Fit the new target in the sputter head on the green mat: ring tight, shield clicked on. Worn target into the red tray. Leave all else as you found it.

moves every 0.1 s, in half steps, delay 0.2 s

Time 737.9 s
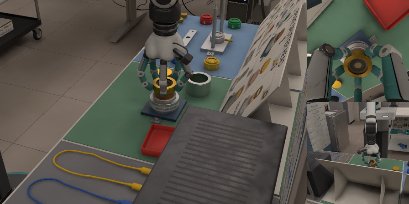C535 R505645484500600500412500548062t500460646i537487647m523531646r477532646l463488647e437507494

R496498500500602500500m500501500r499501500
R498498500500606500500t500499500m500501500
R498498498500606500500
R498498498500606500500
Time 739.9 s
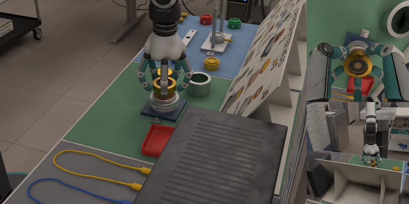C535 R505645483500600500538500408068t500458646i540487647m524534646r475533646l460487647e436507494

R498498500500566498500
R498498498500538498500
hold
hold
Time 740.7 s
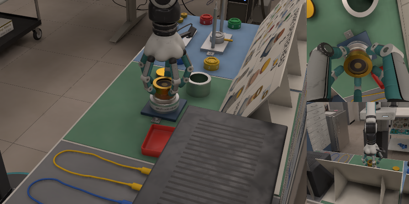C535 R505645483500600500479500402067t500459646i539487647m524534646r476533646l461487647e436507494

Rt500504500i495502500m498497500r502496500l505502500
Rt500504500i499500500m497497500r502496500l501500500
R496498500500496500500t500503499i495502498m497497499r503496499l506502498
R496496500500474500500t500509496i486505494m492489495r508489495l515505494
R498496500500448500500t500515494i478507490m488482491r513482491l523508490
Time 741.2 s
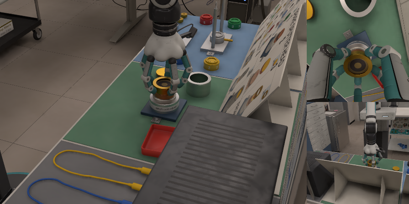C535 R505645483500600500477500403059t500463647i536488647m522530647r478530647l464488647e436507494

R498496498500424500500t500515494i476507490m487481490r514481490l523508489
R498494498502406500500l523507490
R498492498502396500500i477506491m487482491r514482491
R498492500500394500500l522507490
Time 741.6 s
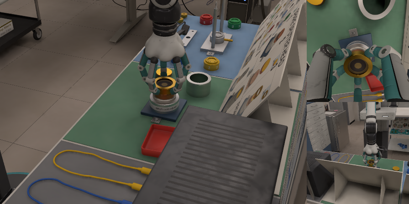C535 R505645483500600500520500402056t500464646i534489646m521529646r479529646l466489646e436507494

R498492500500394500500r514483491
R498492500500394500500
R498492500500394500500
R498492500500394500500
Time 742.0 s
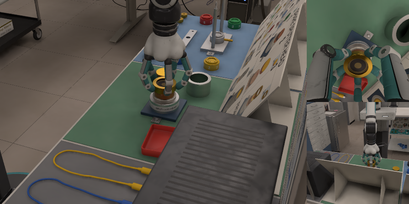C535 R505645483500600500583500444056t500464646i534489646m521529646r479529646l466489646e436507494

R498492500500394500500
R498492500500394500500
R496492500500394500500
R496492500500394500500
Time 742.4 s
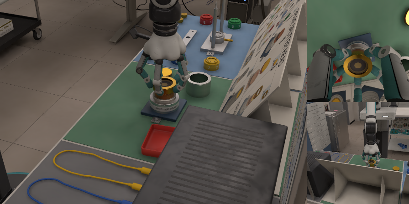C535 R505645483500600500598500519056t500464646i534489646m521529646r479529646l466489646e436507494

R496492500500394500500
R496492500500394500500m489482491
R496492500500394500500
R496492500500394500500
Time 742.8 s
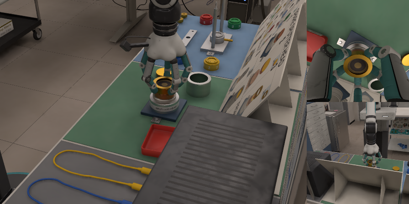C535 R505645483500600500557500582056t500464646i534489646m521529646r479529646l466489646e436507494

R496492500500394500500
R496492500500394500500
R496492500500394500500
R496492500500394500500
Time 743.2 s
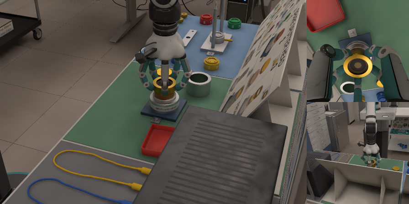C535 R505645483500600500482500598056t500464646i534489646m521529646r479529646l466489646e436507494

R496492498500398500500
R496496498500412500500
R498498498500434500500
R498498498500462500500
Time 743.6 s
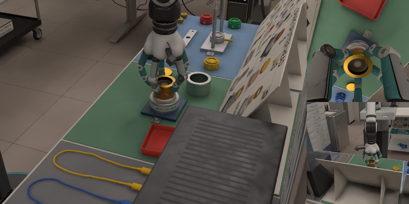C535 R505644484500600500420500559056t500464646i534488646m522529646r479529646l466489646e436507494

hold
hold
hold
R496480498500512500500
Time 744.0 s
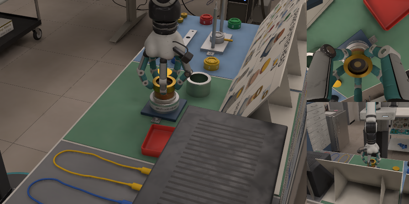C535 R505644483500600500408500539056t500464646i534488646m522529646r479529646l466489646e436507494

R488464497500524500500i477508490m487483492l522506491
R455466488500532498500
R419482480500536500500
R401504475502538500500
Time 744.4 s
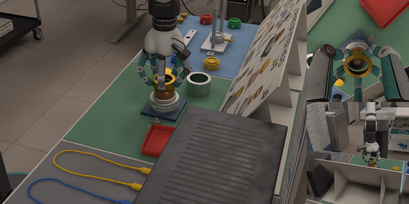C535 R503640483500600500413500549056t500464646i534489646m522529646r479529646l466489646e432502494

R403524475500538500500
R411546476500538500500
R421562480500536502500
R441574485500534502500
